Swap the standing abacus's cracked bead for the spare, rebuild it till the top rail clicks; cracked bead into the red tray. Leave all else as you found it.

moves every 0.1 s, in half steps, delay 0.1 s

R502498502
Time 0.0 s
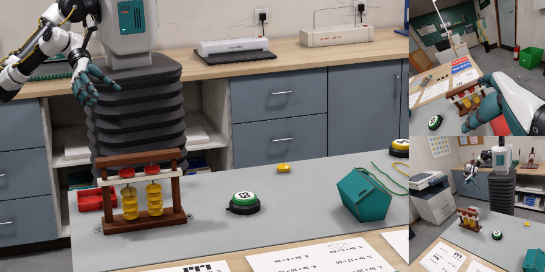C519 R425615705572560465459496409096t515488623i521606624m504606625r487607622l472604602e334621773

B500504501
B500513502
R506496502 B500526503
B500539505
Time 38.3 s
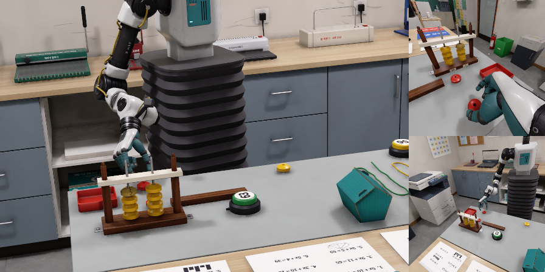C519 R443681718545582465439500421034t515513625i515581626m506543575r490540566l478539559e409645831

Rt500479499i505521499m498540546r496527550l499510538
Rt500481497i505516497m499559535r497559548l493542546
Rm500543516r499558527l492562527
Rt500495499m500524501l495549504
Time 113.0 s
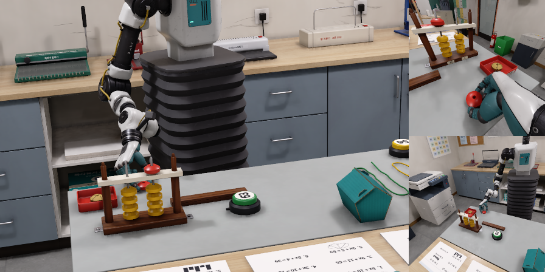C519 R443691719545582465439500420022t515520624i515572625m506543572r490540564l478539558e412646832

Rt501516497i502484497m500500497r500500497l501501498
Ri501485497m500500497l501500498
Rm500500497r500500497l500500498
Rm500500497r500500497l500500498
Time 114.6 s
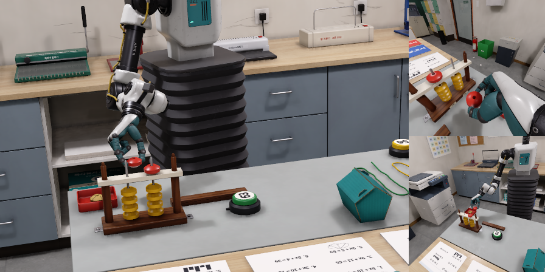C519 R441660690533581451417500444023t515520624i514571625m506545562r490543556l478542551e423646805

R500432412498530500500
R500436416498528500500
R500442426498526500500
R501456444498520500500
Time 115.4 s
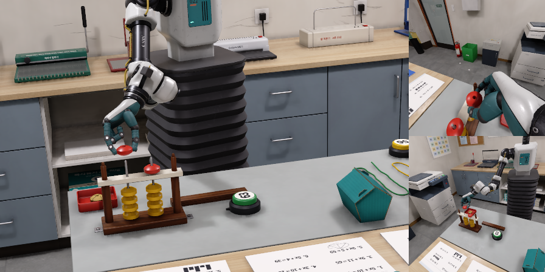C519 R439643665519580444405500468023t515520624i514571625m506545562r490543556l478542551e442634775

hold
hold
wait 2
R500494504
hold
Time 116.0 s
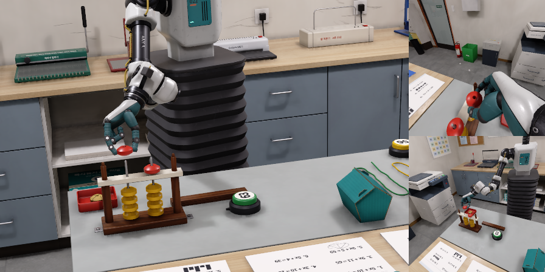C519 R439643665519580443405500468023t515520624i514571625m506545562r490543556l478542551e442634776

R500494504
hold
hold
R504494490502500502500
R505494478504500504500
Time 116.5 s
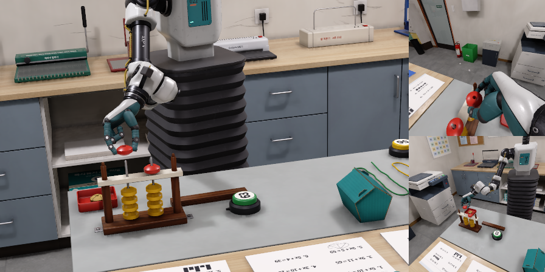C519 R439643666519580443405500468023t515520624i514571625m506545562r490543556l478542551e442634776

R507494472504500504500
R507496478502502504500
R506496486
R504500492500500502500
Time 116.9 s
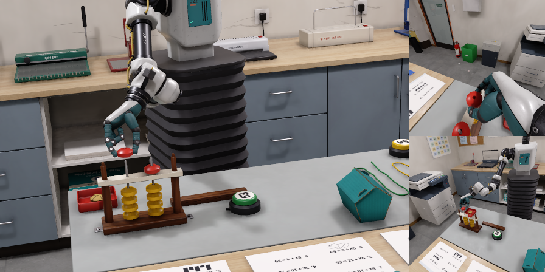C519 R440643660516582445405498469023t515520624i514571625m506545562r490543556l478542551e445630771

R500508498
R500520502
R500530504
R502532504
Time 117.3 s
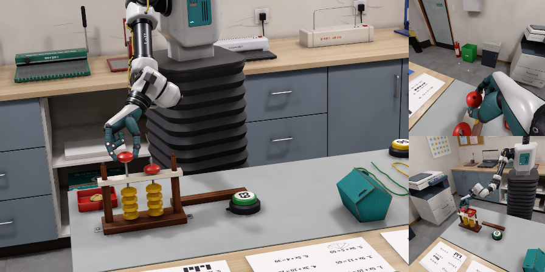C519 R440646659516582445405498468023t515520624i514571625m506545562r490543556l478542551e446630771

R502532502
R502530502t500516497i503485497
R500526504
R500520504t500512498i502488498
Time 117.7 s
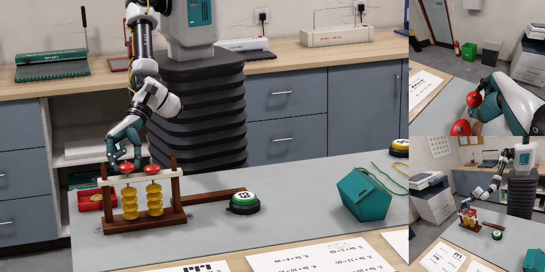C519 R440653659516582445405497468023t515521624i515571625m506545562r490543556l478542551e446631772

R500510504t501504499i500496499
Rt501499500i499501500
Rt501497500i499503500
Rt500495500i499504500
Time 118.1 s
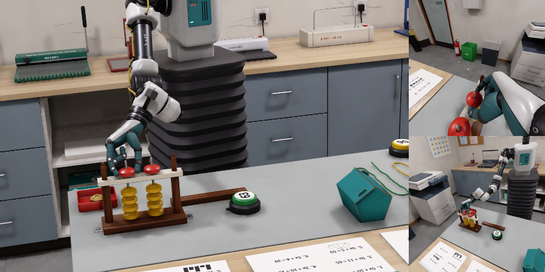C519 R440656659516582445405498469025t515519624i515573626m506545562r490543556l478542551e446632773

Rt500493500i500507500m500499505r500498504l501499504
Rt500496500i500505500m500498507r500499504l500499503
Ri501503500m500498508r500498506l501498506
Rm500500506r500500504l500499503
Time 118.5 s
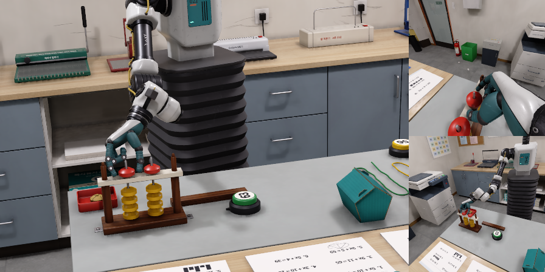C519 R440656659516582445405498468033t515513624i514580626m506543568r490542559l478540554e446632773

Rm500501504r500501503l500500503
Rm500501503r500500502l500500502
Rr500500502
Rl501500501
Rr500499501l501500501
R498488510r500499501
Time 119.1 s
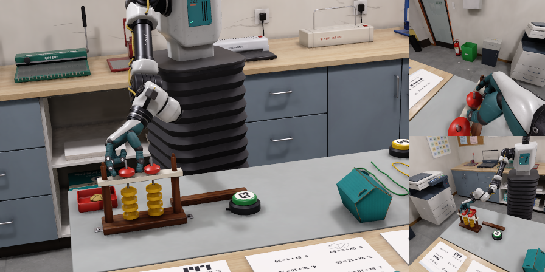C519 R440656659516582445405498468034t515513624i515580626m506544574r490541564l478539558e446632773

R495476526
R491468538r500500501
R491466540
R493472530
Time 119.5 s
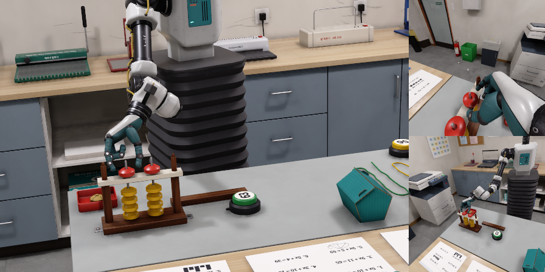C519 R439653663516582445405498469034t515513624i515580626m506544574r490541565l479539559e444634775

hold
hold
R502498502
hold
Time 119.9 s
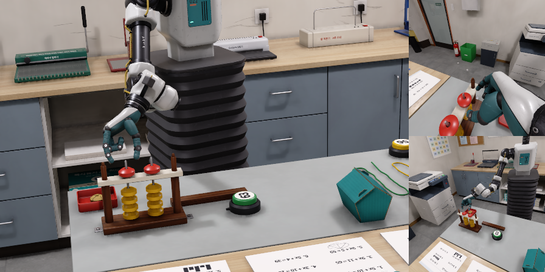C519 R438650667516582445405498468034t515513624i515580626m506544574r490541566l479539559e442635777

hold
Rt500498500i500504500m500500504r500499501
Rt500490501i502512501m499504522r500496511l501498506
Rt500481501i504517501m498527543r498511540l501500526
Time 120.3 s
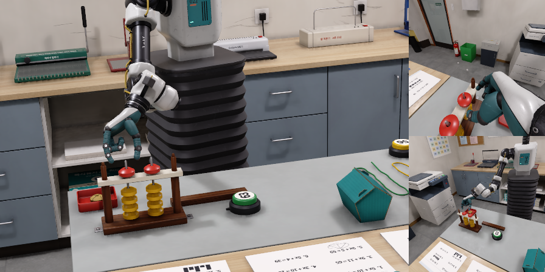C519 R438650667516582445405498468036t515512624i515583626m506543578r490540567l479539560e442635777

Rt500479498i505520498m498552543r496540553l497523545
Rt500485497m499554525r498565539l491558537
Ri502506498m500533506r500548515l493558516
Rm500515500r501524500
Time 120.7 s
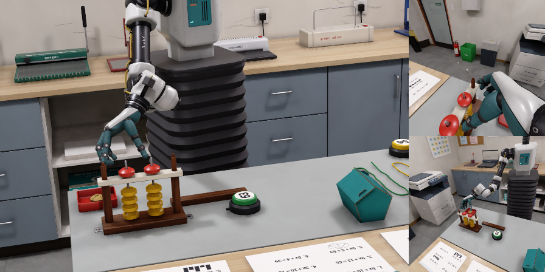C519 R438650667516582445405498468096t515489623i520603625m504597626r487589624l473578610e442635777

Rt500499500r500511498l500513495
Rr500508498l500507496
hold
R502496504t500506501i500496500m500495499r500495499l500494503
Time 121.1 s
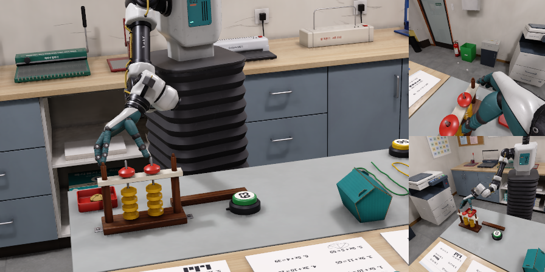C519 R438650667516582445405498468096t515487623i521603625m504606626r488606622l472600604e442635777

R512494508502492502500t500512501i500490500m500489499r500488500l500489505
R526494515504484506500t500515501m500488500r500488500l500489504
R543494523504474508500t500513500i500494498m500487500r500488500l500489502
R553496529506468510500t500513500i500492499m500487500r500488500l500488500
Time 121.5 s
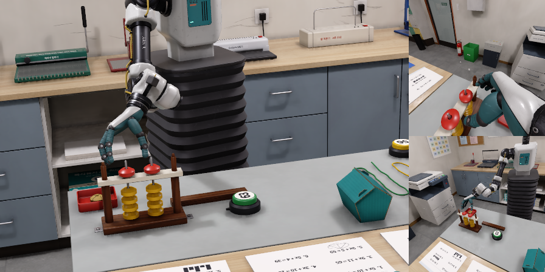C519 R442650668518584448408496462077t515502624i521592626m504594625r488594622l473588609e443636778

R561496531506464512500t500513500i500488500m500488500r500488500l500496500
R561496531506462514500t500511500i500487500m500489500r500489500l500496500
R563496531506462514500t500503500i500499500m500499500r500495500l500501500
R561498531508462512500t501507499i500497500m500499500r500496500l500498500
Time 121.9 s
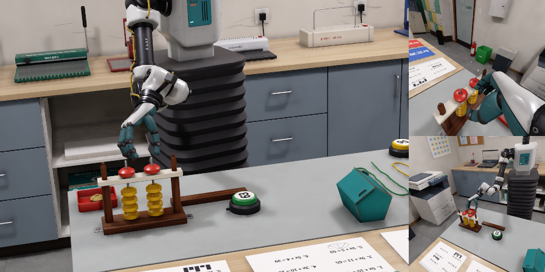C519 R454650674522588457421491440048t515516624i521579625m504579625r488579622l472580610e446639783

R559506531508462512500t501500500m500499500
R555512529508462512500t500505500i500494500m500496500
R553520527508462512500t500501500i500499500m500499500
R551528525506462512500t500508499i500497500m500498500
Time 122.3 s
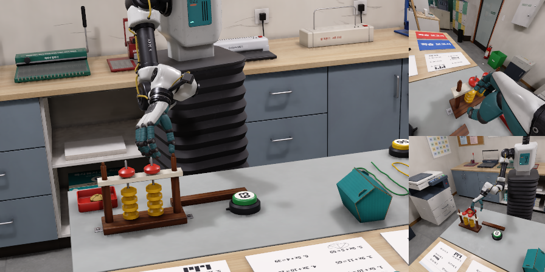C519 R465652680524592469440489421042t516520624i521576625m504577625r488577622l472579609e451641787

R547538523506462514500t499498500i501500500
R543546523508462514500
R543546521508462512500
R543546521506464512500
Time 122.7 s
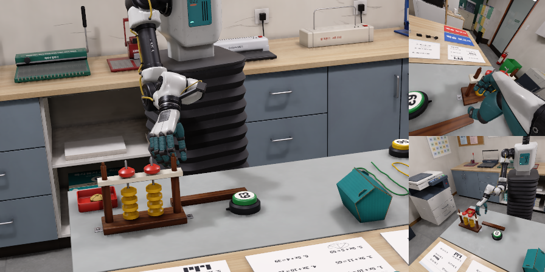C519 R474661684523596481464490407042t515519624i521576625m504576625r488576622l472579609e454643790

R543548521506464512500t500499500
R545548521508462512500
R543548521508462512500
R545546521506462512500
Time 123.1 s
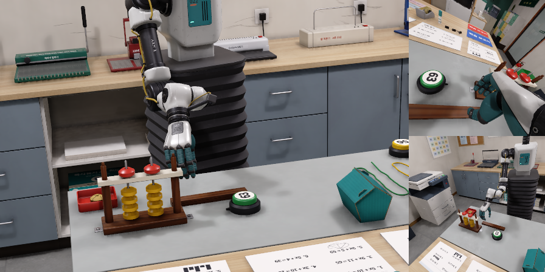C519 R483671688518598491490493401043t515518624i521576625m504576625r488576622l472579609e457643792

R543546521506464512500
R540542519506466512500
R532534517506472510500
R524522513504480506500
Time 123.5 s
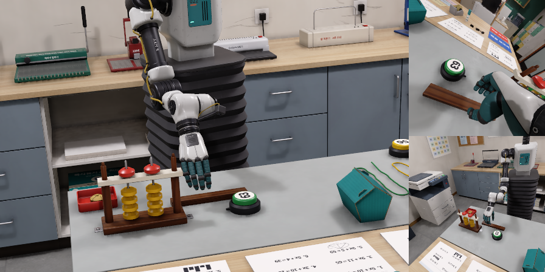C519 R491681692511599500514498401043t515518624i521576625m504576625r488576622l472579609e460643793

R512510508502488504500
hold
hold
hold
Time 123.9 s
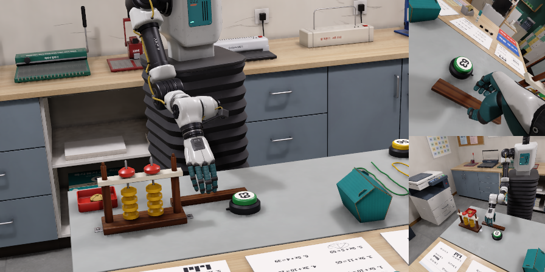C519 R493683693509600502522500402043t515518624i521576625m504576625r488576622l472579609e462642792

R496516502498500500500
R494536502498498500500
R494542502
R498530500
R502516502
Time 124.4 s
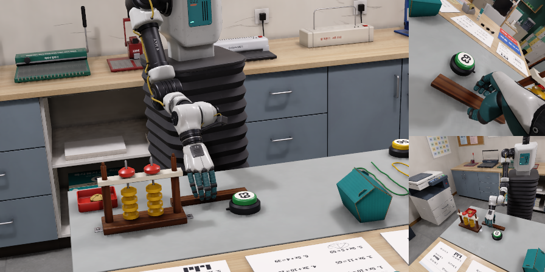C519 R492689693509600502523500403043t515518624i521576625m504576625r488576622l472579609e461642792

hold
R502498504500498500500
Rt500504500i500495500m500496500r500495500l500496500
hold
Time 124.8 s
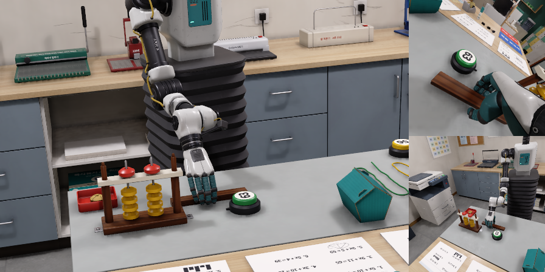C519 R492691693509600502523500403043t515518624i521576625m504576625r488576622l472579609e461642792

Rt500504500i500495500m500496500r500495500l500496500
Rt500504500i500495500m500496500r500495500l500496500
Ri500495500m500496500r500495500l500496500
Rt500503500i500495500m500496500r500495500l500495500
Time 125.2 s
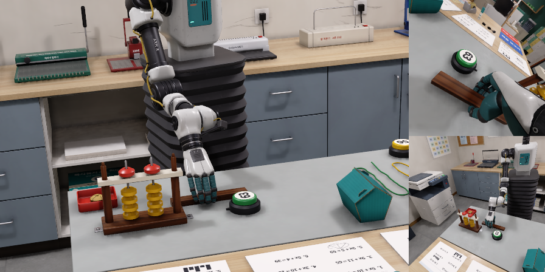C519 R492691693509600502524500403033t515523624i521570625m504571625r488570622l472573609e461642792

Rt500499500i500501500m500496500r500498500l500495500
Rm500496501r500501500l500495500
Rm500496501l500494500
Rt501507499i499495499m500500499r500499500l500497500
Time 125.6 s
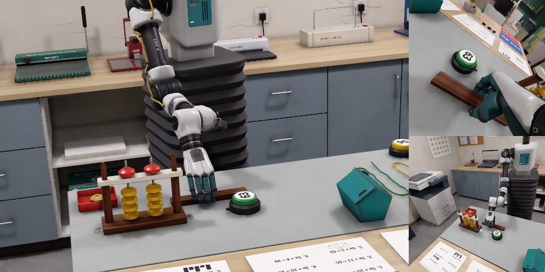C519 R492691693509600502524500403031t515522624i522569626m504567625r488567622l472567610e461642792

Rt501514497i499491498m500499498
Rt502519495i499489497m500498498r500497499
Rt501517496i500491498m500496499r500497499l501499499
Rl501498499
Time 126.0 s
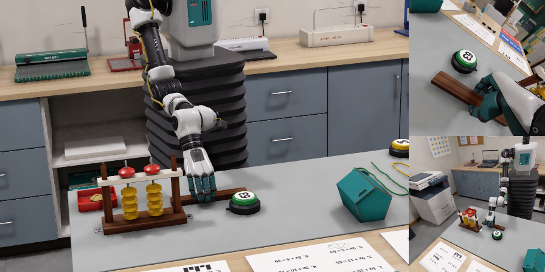C519 R492691693509600502524500403028t515524624i521566625m504567625r488567622l472565610e461642792

Rr500498500
hold
Rl499500500
hold
R500486502
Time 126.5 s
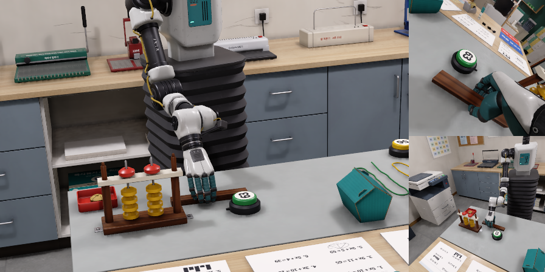C519 R492691693509600502524500403027t516524624i521567625m504567625r487566622l472564609e461642792

R500466502
R496440498
R490422494
R478414487
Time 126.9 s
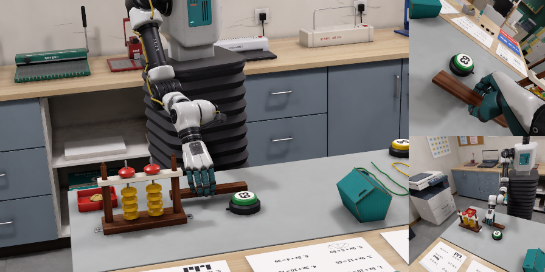C519 R491684692509600502523500403027t516525624i521567625m504567625r487566622l472564609e461642792

R467408475
R457408467
R453406463t499516496i500490497r500497499l501499500
R451412465
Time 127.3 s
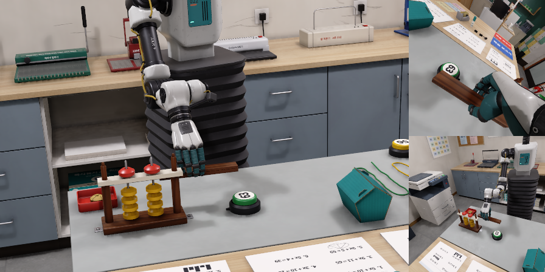C519 R484667687509600502523500403027t516525624i521567625m504567625r487566622l472564609e456640786

R449412463500498500500
R443418459
R437426453
R431440448
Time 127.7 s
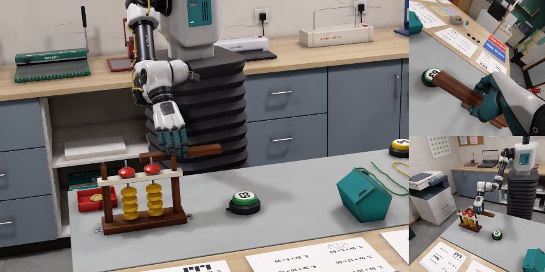C519 R473651679509600502524500403027t515524624i521566625m504567625r487566622l472564609e449634775

R427452444
R423466444
R425476444498498500500
R433484450
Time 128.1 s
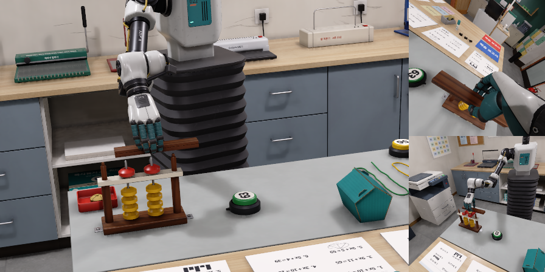C519 R458643668509600502525500403027t515524624i521566625m504567625r487566622l472564609e439624765

R449490463
R469494479
R488496492
hold
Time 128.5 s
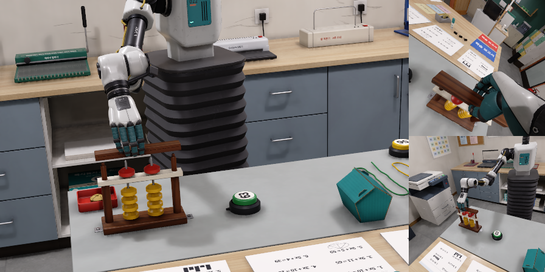C519 R448642660509600502525500403027t515524624i521566625m504567625r487566622l472564609e435617760

Rt499516496l499500500
hold
hold
R502504500
R504512496
